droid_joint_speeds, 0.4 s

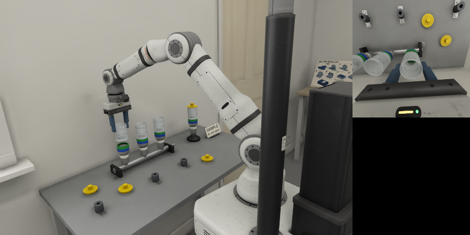R joints -20 36 77 0 67 12, 643 211 216, 0 0 -100, -15 99 0, 55. Torso joints 476. Base. Camera -382 613 585, 78 -54 -30, -58 -81 -6

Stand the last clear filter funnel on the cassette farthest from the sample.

[0.00, 0.01, 0.02, 0.00, -0.03, 0.00, 0.52, 0.000, 0.000, 0.000, 0.000]
